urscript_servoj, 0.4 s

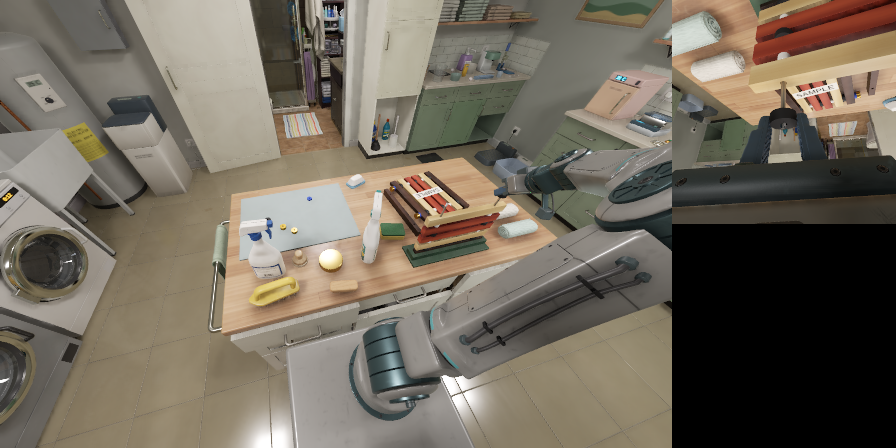R joints 98 31 44 96 9 32 -58, 400 -513 271, 59 -20 -79, 24 97 -7, 27. Torso joints 596. Base. Head -14 48. Camera 0 130 726, 65 -16 -74, -24 -97 0
servoj([1.7062, 0.5441, 0.7686, 1.6780, 0.1624, 0.5608, -1.0097])
rq_move(192)
set_torso([0.596])
set_base([0.000, 0.000, 0.0000])
set_head([-0.2452, 0.8382])

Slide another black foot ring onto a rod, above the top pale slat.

servoj([1.6853, 0.6098, 0.7447, 1.6626, 0.1588, 0.5807, -1.0016])
rq_move(214)
set_base([0.000, 0.000, 0.0002])
